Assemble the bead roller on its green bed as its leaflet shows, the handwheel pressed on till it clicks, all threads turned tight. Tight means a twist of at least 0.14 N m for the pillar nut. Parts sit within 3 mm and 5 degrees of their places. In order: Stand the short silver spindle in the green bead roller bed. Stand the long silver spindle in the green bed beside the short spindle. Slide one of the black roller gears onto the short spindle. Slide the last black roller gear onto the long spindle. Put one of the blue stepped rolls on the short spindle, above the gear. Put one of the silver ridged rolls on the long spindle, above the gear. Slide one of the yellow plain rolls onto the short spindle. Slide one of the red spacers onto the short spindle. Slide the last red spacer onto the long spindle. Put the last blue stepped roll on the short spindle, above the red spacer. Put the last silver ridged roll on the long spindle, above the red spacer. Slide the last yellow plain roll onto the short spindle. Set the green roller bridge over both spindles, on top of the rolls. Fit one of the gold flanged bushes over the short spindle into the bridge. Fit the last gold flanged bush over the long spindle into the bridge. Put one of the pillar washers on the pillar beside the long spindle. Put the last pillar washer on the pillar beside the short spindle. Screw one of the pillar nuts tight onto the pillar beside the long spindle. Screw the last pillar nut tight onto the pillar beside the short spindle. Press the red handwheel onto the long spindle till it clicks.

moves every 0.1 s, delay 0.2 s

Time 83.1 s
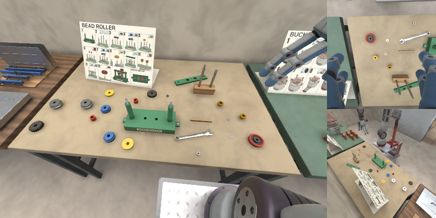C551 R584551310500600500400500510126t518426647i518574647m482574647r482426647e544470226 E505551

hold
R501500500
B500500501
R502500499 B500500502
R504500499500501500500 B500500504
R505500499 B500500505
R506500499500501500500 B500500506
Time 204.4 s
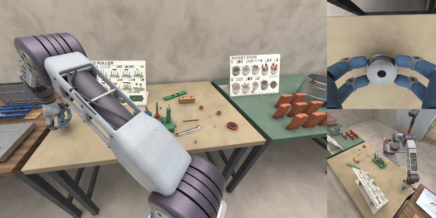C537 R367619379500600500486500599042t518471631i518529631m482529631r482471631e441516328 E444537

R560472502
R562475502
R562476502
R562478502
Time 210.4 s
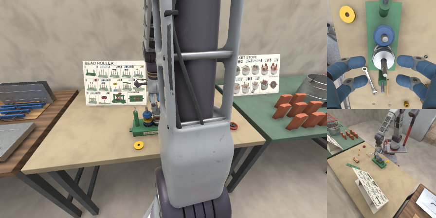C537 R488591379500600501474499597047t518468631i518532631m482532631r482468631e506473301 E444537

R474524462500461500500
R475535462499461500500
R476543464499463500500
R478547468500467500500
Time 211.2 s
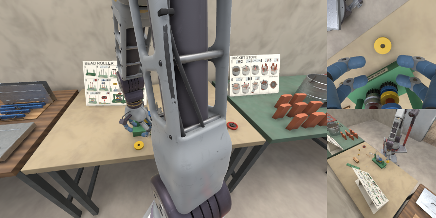C537 R470615352501600500406501534047t518468631i518532631m482532631r482468631e496475305 E444537

R499508499500499500500
R500502500
hold
hold
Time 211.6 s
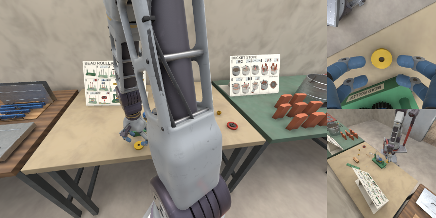C537 R469622350501600500404500528047t518468631i518532631m482532631r482468631e493477309 E444537

R500505500
R500510501
R500516501
R500519500
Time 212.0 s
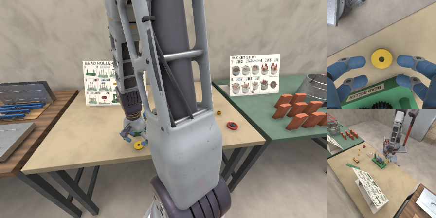C537 R469623350500600500404500529047t518468631i518532631m482532631r482468631e492477311 E444537

R500520500
R500517500500500501500
R500513500
R500510500
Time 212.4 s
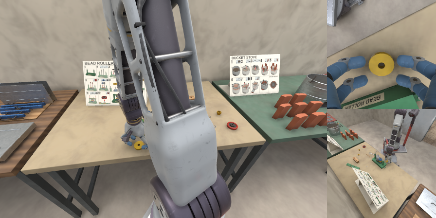C537 R469630350500600500404500529047t518468631i518532631m482532631r482468631e488481319 E444537

R500506500
hold
Rt501500500
hold
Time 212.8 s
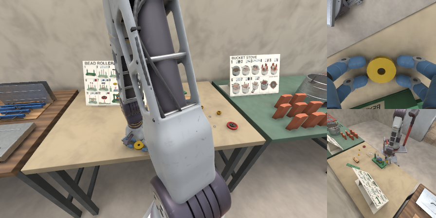C537 R469633350500600500404500529047t519468631i518532630m482532630r482468630e487482321 E444537

Rt500501500i500498500m500498500r500502500
Rt500504500i500495500m500495500r500505500
hold
Rt500504500i500495500m500495500r500505500
Rt500505500i500495500m500495500r500505500
Ri500495500m500495500
Ri500495500r500504500
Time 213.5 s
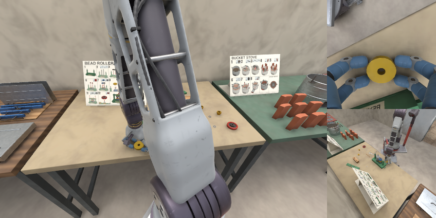C537 R469634350500600500404500529039t519472630i518527630m482528630r482472630e486482321 E444537

Rt500497501i500501501m500496501r500504501
Rm500496501r500504501
Rt500499500i500498500m500499500r500501500
Rt500504499i500493498m500494498r500506498
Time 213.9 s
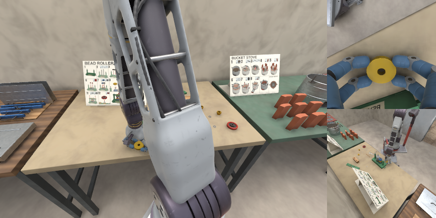C537 R469634350500600500404500529034t519474630i518525630m482524630r482476630e487482321 E444537

Rt500508497i500488495m500490495r500511495
R500501500t500508497i500487495m500488495r500512495
R500495500
R500486500500501500500
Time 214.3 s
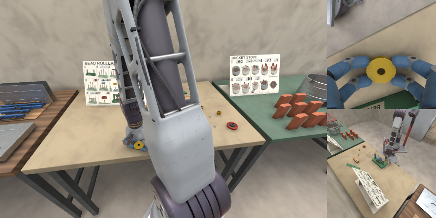C537 R469634350500600500404500529033t519475630i518524630m482522630r482476630e486482321 E444537

R501469502500503500500
R502455506500506500500
R505444513500514500500
R508441521500523500500
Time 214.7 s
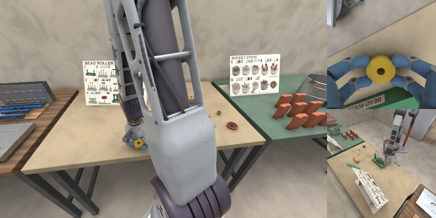C537 R470625351500600500405500531033t519475631i518524630m482522630r482476630e493477311 E445537

R511441529500531500500
R513445534500536499500
R515451537500540499500
R515457538500541500500
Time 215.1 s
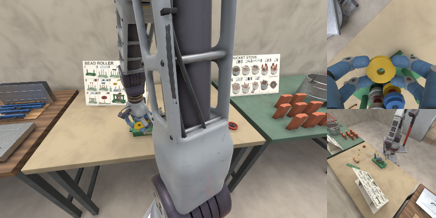C537 R473601360499600500422499563033t519475631i518524630m482522630r482476630e503472298 E444537

R513467535500538500500
R511478530500533500500
R508490521500523499500
R505497513500514499500
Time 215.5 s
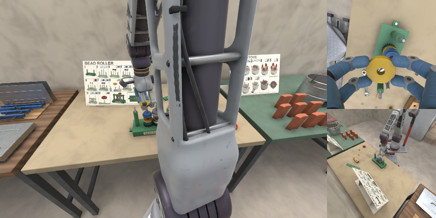C537 R479584375500600500468500595033t519475631i518524630m482522630r482476630e505473299 E444537

R501501506501506500500
hold
hold
hold
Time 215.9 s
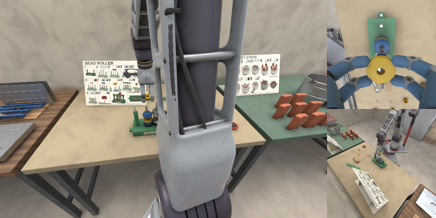C537 R481583380500600500486500599033t519475631i518524630m482522630r482476630e504473302 E444537

R498506500
R496513500
R494522500
R493525500
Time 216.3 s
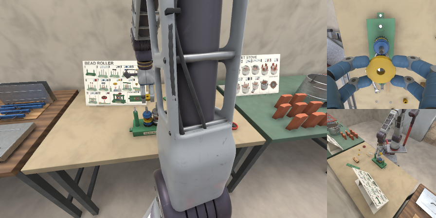C537 R480585380500600500486500599033t519475631i518524630m482522630r482476630e504473303 E444537

R495524500
R498518499
R500517499
R500517499
